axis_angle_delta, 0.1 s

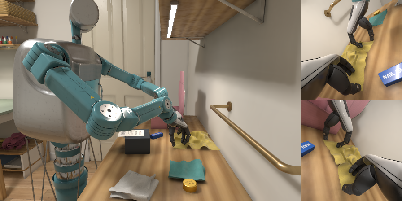R 563 -34 23, 2 1 -100, 85 53 2, 38, tips 15 20 125, 21 73 126, 4 74 125. L 555 118 23, 1 0 -100, -82 57 -1, 38, tips 15 -20 125, 21 -73 125, 4 -73 125. Base. Camera 481 -845 378, -6 98 -19, 100 6 0

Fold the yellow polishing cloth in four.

right position: 0.0 0.0 -0.9; rotation: 0.42 -0.87 -0.26 0.1; gripper: 3.8; thumb: 0.0 0.0 0.0; index: 0.0 0.0 0.0; middle: 0.0 0.0 0.0
left position: 0.0 0.0 -1.0; rotation: 0.00 0.00 -1.00 0.5; gripper: 3.8; thumb: 0.0 0.0 0.0; index: 0.0 0.0 0.0; middle: 0.0 0.0 0.0
base: 0.0 0.0 0.0
